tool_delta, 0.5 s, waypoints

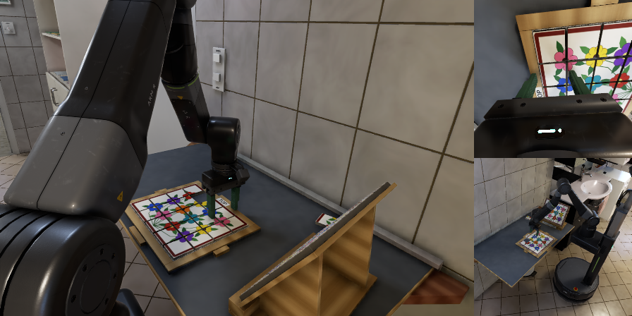R -20 457 696, 0 100 0, -79 0 -61, 65. Base. Camera 500, 2 40 92, 100 -4 0

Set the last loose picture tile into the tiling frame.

R526467466500500521500 B500500500
